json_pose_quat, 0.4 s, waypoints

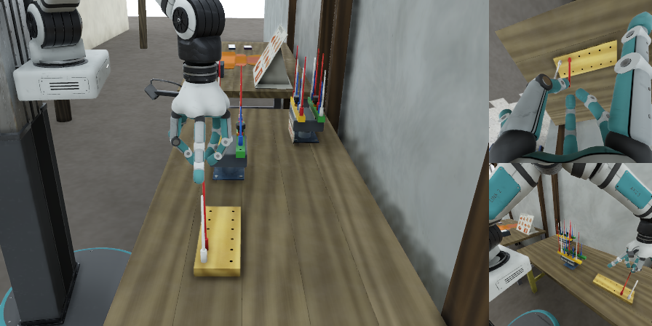R 413 -530 235, 0 1 -100, 98 18 0, 19, tips 0 -17 146, 109 -35 133, 10 14 147, -10 14 147, -113 -37 129. Base. Camera 361 -1269 561, 16 89 -42, 98 -17 2
{"arm": {"position": [0.413, -0.530, 0.235], "rotation": [0.003, -0.640, -0.768, -0.002], "gripper": 0.019, "thumb": [0.000, -0.017, 0.146], "index": [0.109, -0.035, 0.133], "middle": [0.010, 0.014, 0.147], "ring": [-0.010, 0.014, 0.147], "little": [-0.113, -0.037, 0.129]}, "base": [0.000, 0.000, 0.000]}

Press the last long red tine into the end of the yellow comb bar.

{"arm": {"position": [0.413, -0.534, 0.131], "rotation": [0.000, -0.640, -0.768, 0.000], "index": [0.112, -0.036, 0.130], "little": [-0.113, -0.036, 0.129]}}
